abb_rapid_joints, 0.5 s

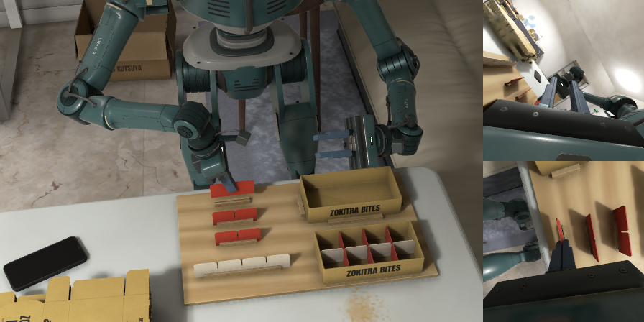R joints 43 34 -56 108 -115 87 -31, 409 -79 66, 0 34 -94, 100 0 -1, 1. L joints 7 27 -11 97 -52 62 -41, 446 113 188, 24 -95 22, -71 -1 71, 26. Torso joints 357. Base. Camera 1681 -139 1301, -74 5 -67, 11 99 -4
T_ROB_R: MoveAbsJ [42.8,34.1,-55.7,108.0,-114.8,86.6,-31.2], vmax, fine, tool0;
T_ROB_R: g_MoveTo 0.7;
T_ROB_L: MoveAbsJ [6.7,26.9,-10.6,96.8,-51.6,62.3,-41.2], vmax, fine, tool0;
T_ROB_L: g_MoveTo 25.8;
Set_torso [357.0];
Set_base [0.0,0.0,0.0];

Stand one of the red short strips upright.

T_ROB_R: MoveAbsJ [39.3,33.7,-44.9,106.4,-101.6,82.4,-29.4], vmax, fine, tool0;
T_ROB_R: g_MoveTo 0.0;
Set_base [0.0,-0.1,0.0];
